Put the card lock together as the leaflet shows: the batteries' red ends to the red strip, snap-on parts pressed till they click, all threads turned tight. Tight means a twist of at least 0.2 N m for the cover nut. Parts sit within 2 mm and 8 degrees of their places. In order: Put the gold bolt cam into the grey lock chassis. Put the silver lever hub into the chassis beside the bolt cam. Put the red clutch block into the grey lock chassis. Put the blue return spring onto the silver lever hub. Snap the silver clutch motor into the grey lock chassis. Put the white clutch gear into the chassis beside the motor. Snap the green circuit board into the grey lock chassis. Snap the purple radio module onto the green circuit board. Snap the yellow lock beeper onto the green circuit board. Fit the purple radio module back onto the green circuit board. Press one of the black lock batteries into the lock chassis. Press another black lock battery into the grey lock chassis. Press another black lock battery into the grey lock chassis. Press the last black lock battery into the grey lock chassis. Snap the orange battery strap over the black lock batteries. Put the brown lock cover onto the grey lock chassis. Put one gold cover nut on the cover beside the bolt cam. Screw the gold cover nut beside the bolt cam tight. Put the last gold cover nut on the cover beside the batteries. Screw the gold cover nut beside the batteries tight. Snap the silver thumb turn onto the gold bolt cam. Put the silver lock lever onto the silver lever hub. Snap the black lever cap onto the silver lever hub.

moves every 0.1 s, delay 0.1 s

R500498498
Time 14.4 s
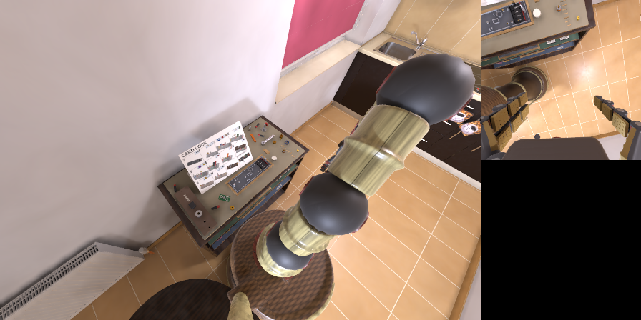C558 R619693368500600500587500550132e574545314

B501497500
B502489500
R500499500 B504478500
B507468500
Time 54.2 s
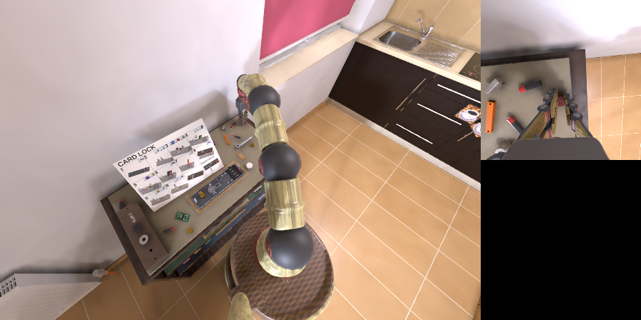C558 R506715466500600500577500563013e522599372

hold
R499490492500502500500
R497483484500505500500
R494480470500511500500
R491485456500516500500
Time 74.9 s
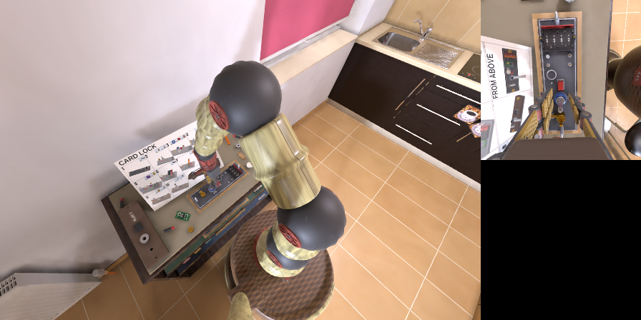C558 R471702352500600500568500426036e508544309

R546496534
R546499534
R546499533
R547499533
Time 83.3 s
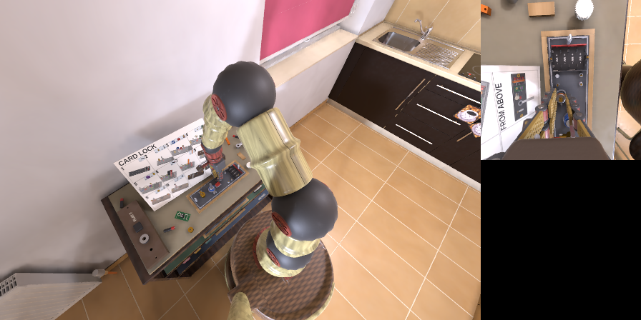C558 R474710362500600500568500426019e505550318

R501504500
R501502500
hold
hold
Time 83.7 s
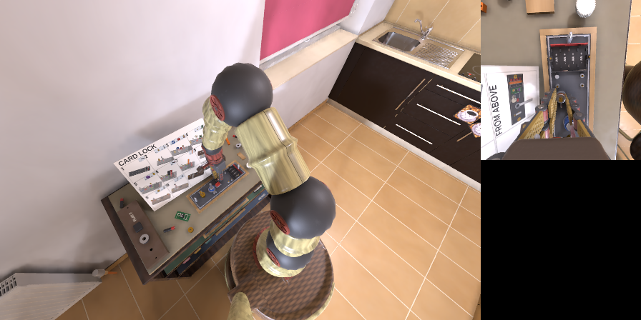C558 R474712362500600500568500426019e504551320

R501503500
R501507500
R501511499
R501514500
R501514500
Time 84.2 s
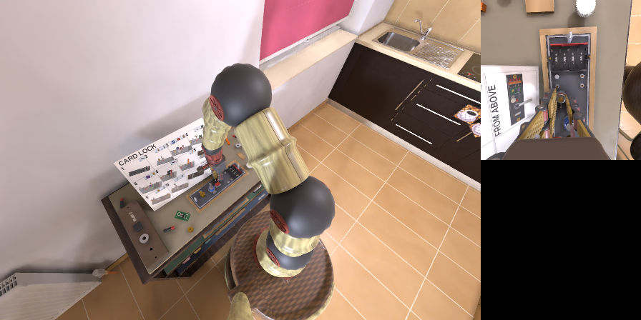C558 R474712363500600501568501426019e503552321

hold
hold
R501513500
R501514500
hold
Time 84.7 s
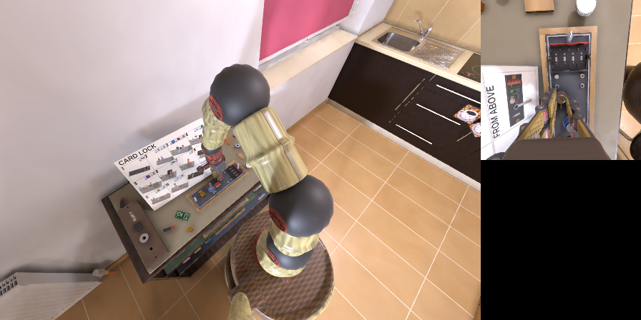C558 R473713364500600500568500426019e502553323

R501515500
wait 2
R501509500
R501503500
R501501500
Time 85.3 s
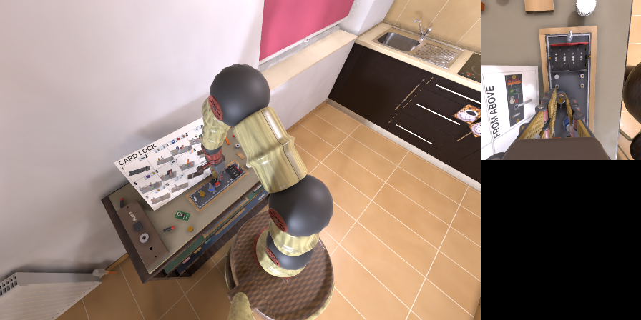C558 R473713364500600500568500426019e502553323

R501499500
R501498500
R501497500
hold
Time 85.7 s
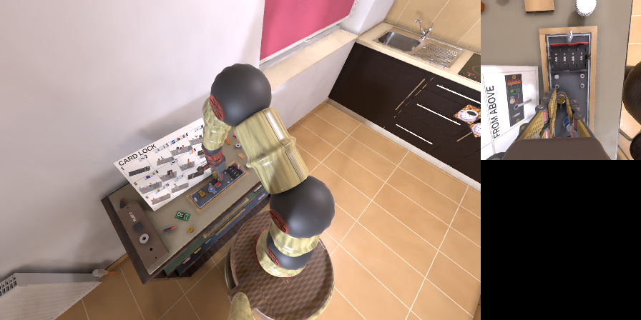C558 R474713362500600500568500426019e504552321

hold
R501497500500500500510
R501497500500500500506
hold
hold
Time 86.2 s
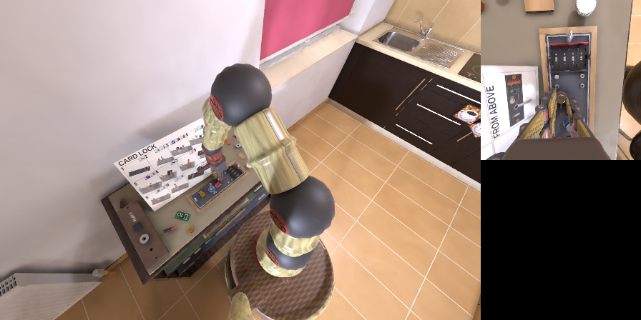C558 R474713362500600500568500426019e504552320

hold
hold
R501494499
R501486499
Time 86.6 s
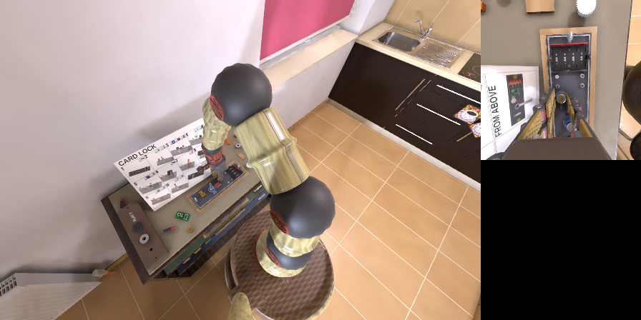C558 R474712362500600500568500426025e504552320

R501483500
R502489499
hold
hold
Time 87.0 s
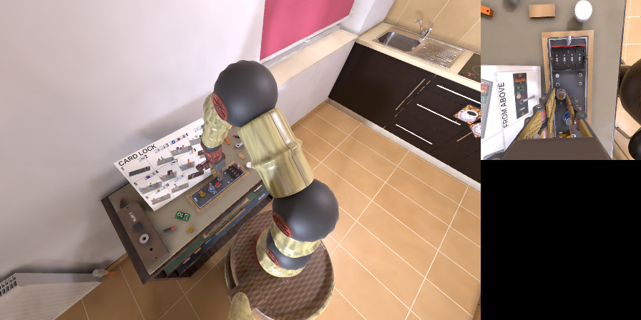C558 R474708362500600500568500426025e506549318

hold
R509493504500500500524
R520487509
R534484515
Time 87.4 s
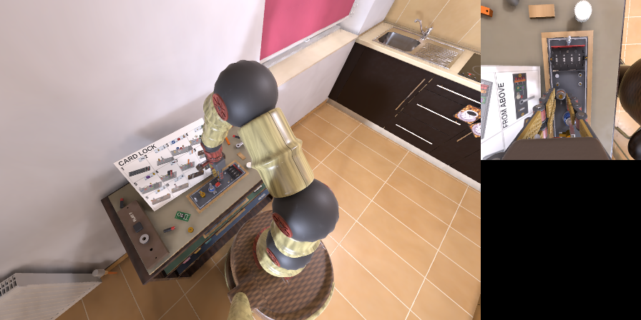C558 R475707362500600500568500426025e507549317

R544486519
R549487523
R550488524
R551490524
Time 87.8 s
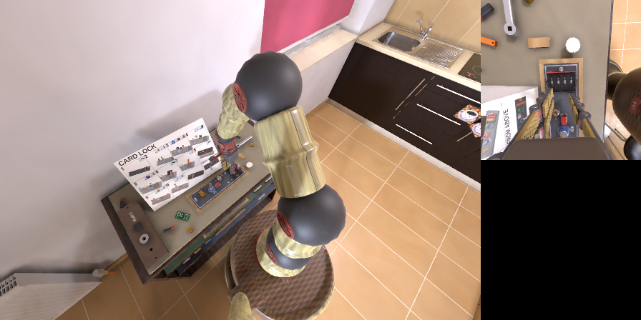C558 R490702370499600500568500426038e516545318

R550494523
R545503521
R536512516
R522517509
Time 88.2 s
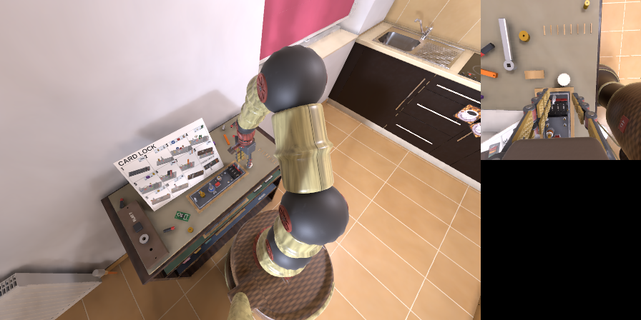C558 R509700380499600500567501426049e525545321

R510516504
R502510500
R500503499
hold
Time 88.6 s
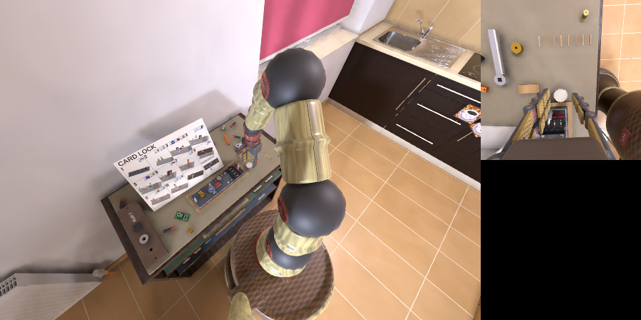C558 R515707382500600500568500426049e527549326

hold
hold
hold
R499499499
R499498498
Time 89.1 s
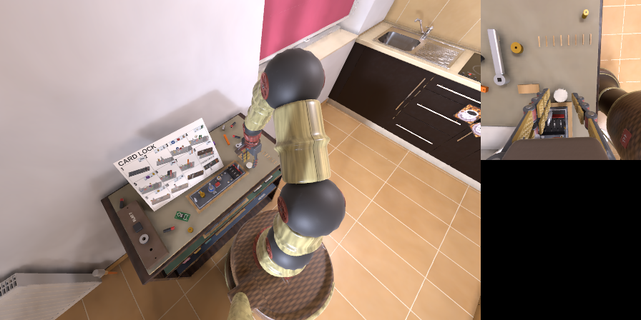C558 R515707382500600500568500426049e527549327

R500498498
hold
R501499499500500501500
hold
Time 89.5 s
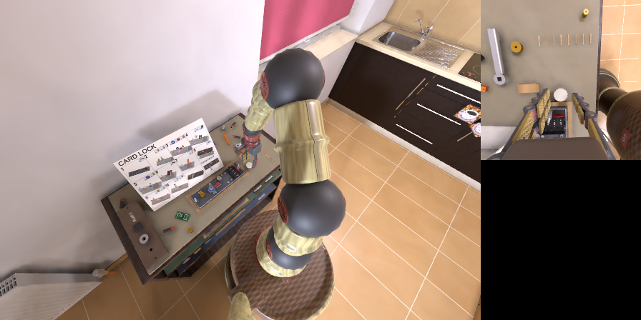C558 R515707382500600500568500426049e527549326

R500501499
R500505499
R500508499
R500508499
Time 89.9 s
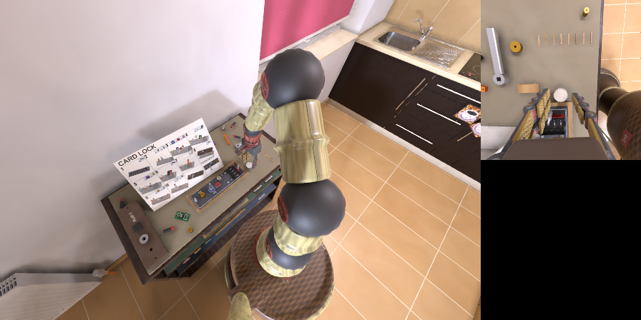C558 R514708382499600500568500426049e527550327

R500507500
R500506499
R501504499
hold
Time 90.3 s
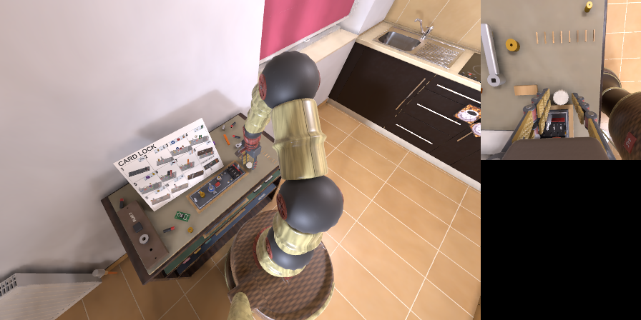C558 R514711382499600500568500426049e526552330

hold
R500498499
hold
R500498499500500500474
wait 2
